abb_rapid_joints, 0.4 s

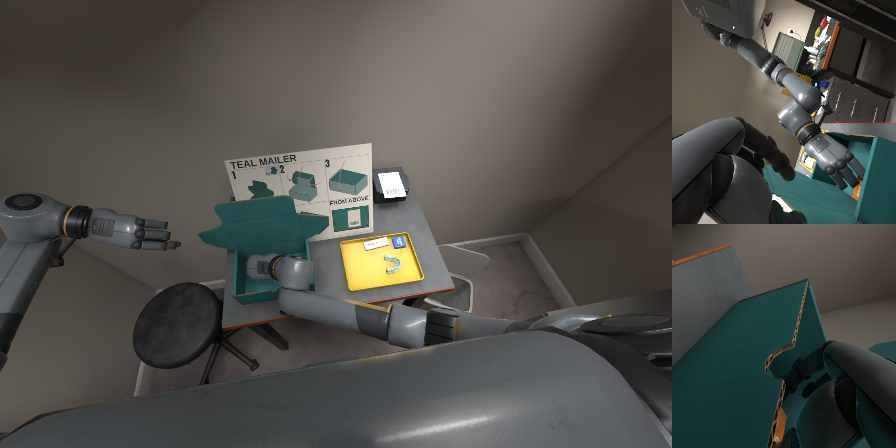R joints 15 6 -65 73 -9 -26 -13, 464 155 887, 56 1 -83, 9 99 8, 24, tips 18 18 123, 26 72 124, 6 45 63, -14 43 57. L joints 7 54 -7 70 -63 96 41, 466 331 1096, 32 -50 -81, 48 82 -32, 17, tips 17 -23 123, 26 -69 125, 6 -44 75, -13 -40 67. Torso joints 875. Base. Head -9 57. Camera 117 -11 1616, 53 -8 -84, -15 -99 0
T_ROB_R: MoveAbsJ [14.9,5.5,-64.7,73.5,-9.0,-25.7,-13.4], vmax, fine, tool0;
T_ROB_R: g_MoveTo 23.9;
T_ROB_R: Set_thumb [17.7,18.2,123.0];
T_ROB_R: Set_index [25.8,71.8,124.0];
T_ROB_R: Set_middle [5.6,45.4,63.4];
T_ROB_R: Set_ring [-13.6,42.9,56.6];
T_ROB_L: MoveAbsJ [7.3,54.0,-6.8,70.0,-63.1,96.2,41.4], vmax, fine, tool0;
T_ROB_L: g_MoveTo 16.7;
T_ROB_L: Set_thumb [17.1,-23.2,123.4];
T_ROB_L: Set_index [25.5,-69.0,124.8];
T_ROB_L: Set_middle [5.6,-43.8,75.4];
T_ROB_L: Set_ring [-13.1,-40.5,66.8];
Set_torso [875.2];
Set_base [0.0,0.0,0.0];
Set_head [-8.7,57.3];

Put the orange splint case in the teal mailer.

T_ROB_R: MoveAbsJ [15.1,4.7,-64.6,71.0,-8.9,-24.8,-13.3], vmax, fine, tool0;
T_ROB_R: g_MoveTo 32.4;
T_ROB_R: Set_thumb [16.8,9.7,123.3];
T_ROB_R: Set_index [26.7,83.1,124.8];
T_ROB_R: Set_middle [5.6,44.2,71.2];
T_ROB_R: Set_ring [-13.5,41.3,63.9];
T_ROB_L: MoveAbsJ [7.7,53.9,-7.0,69.4,-63.1,96.5,41.3], vmax, fine, tool0;
T_ROB_L: Set_thumb [17.1,-23.3,123.4];
T_ROB_L: Set_index [25.5,-68.7,124.9];
T_ROB_L: Set_middle [5.6,-43.8,75.7];
T_ROB_L: Set_ring [-13.0,-40.5,66.1];
Set_torso [874.2];
Set_head [-8.6,57.2];
